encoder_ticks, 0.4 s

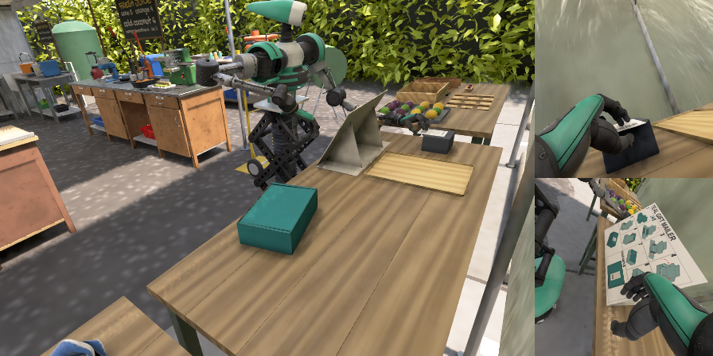R joints 79 106 -91 126 114 -48 -55, 330 -329 156, 0 0 -100, 50 87 0, 51, tips 15 14 124, 21 80 125, 4 80 125, -13 81 122, -27 83 109. L joints 31 3 5 50 121 -38 -104, 687 145 75, 69 -56 -47, -56 0 -83, 20, tips 15 -30 124, 24 -65 125, 6 -65 125, -10 -40 66, -21 -39 59. Torso joints 287. Base. Camera 1019 -1387 618, -58 67 -46, 78 62 -9
2945,3251,1015,3477,3350,1497,1426,51,15,14,124,21,80,125,4,80,125,-13,81,122,-27,83,109,2402,2077,2101,2620,3422,1619,866,20,15,-30,124,24,-65,125,6,-65,125,-10,-40,66,-21,-39,59,287,0,0,2048

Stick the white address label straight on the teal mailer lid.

2945,3251,1016,3477,3350,1497,1426,52,15,14,124,21,80,125,4,81,125,-13,81,122,-27,83,109,2402,2078,2101,2620,3422,1620,866,16,15,-35,123,24,-64,125,6,-64,124,-10,-40,66,-21,-39,60,287,0,0,2048
